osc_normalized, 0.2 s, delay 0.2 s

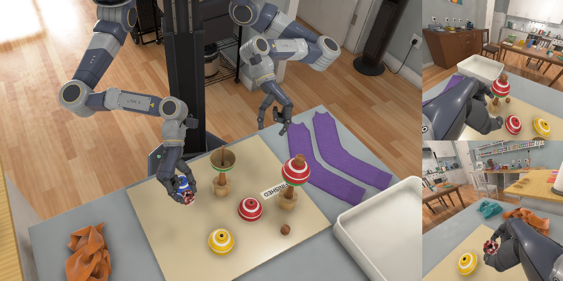R 625 -41 174, 51 45 -73, 66 -75 0, 18, tips 15 25 124, 15 70 125, 6 45 63, -10 42 56, -22 42 51. L 481 220 251, 62 -34 -71, -47 -88 1, 29, tips 15 -17 124, 15 -77 126, 7 -44 74, -10 -41 66, -22 -39 59. Base. Camera 1140 -35 1016, -64 8 -77, 12 99 0

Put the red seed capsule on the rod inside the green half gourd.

[-0.120, 0.124, 0.221, -0.003, -0.015, 0.115, 0.95, 0.000, 0.000, 0.000, 0.000, 0.000, 0.000, 0.000, 0.000, 0.000, 0.000, 0.000, 0.000, 0.000, 0.000, 0.000, 0.000, 0.000, 0.000, 0.000, 0.000, 0.000, 0.40, 0.000, 0.000, 0.000, 0.000, 0.000, 0.000, 0.000, 0.000, 0.000, 0.000, 0.000, 0.000, 0.000, 0.000, 0.000, 0.000, 0.000, 0.000]
